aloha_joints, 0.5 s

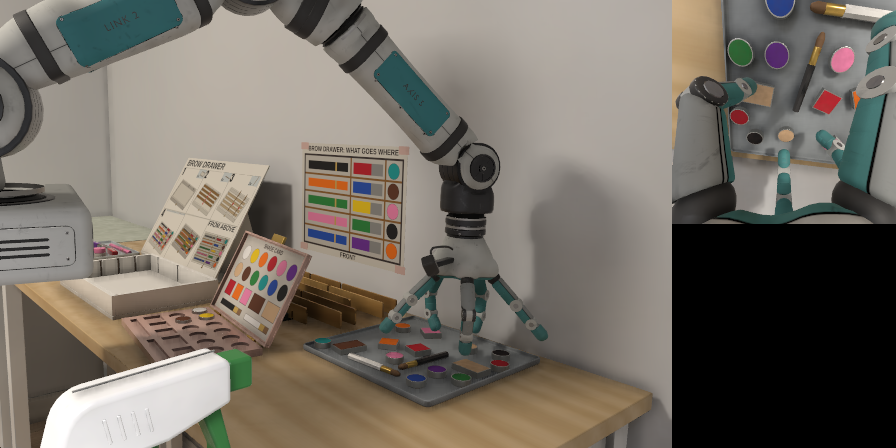R joints 8 53 79 0 48 -68, 683 -87 48, -1 0 -100, 50 87 -1, 95, tips 0 -61 147, 112 -36 129, 31 43 147, -31 42 147, -113 -37 129. Torso joints 681. Base. Camera 111 -809 347, 44 89 -15, 90 -44 2
[0.140, 0.932, 1.385, -0.001, 0.836, -1.189, 0.60, 0.000, -0.061, 0.147, 0.112, -0.036, 0.129, 0.031, 0.043, 0.147, -0.031, 0.042, 0.147, -0.113, -0.037, 0.129, 0.681, 0.000, 0.000, 0.000]

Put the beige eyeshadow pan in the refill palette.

[0.120, 0.985, 1.293, 0.006, 0.866, -1.188, 0.35, 0.000, -0.043, 0.147, 0.112, -0.036, 0.129, 0.018, 0.024, 0.147, -0.018, 0.024, 0.147, -0.112, -0.037, 0.129, 0.681, 0.000, 0.000, 0.000]
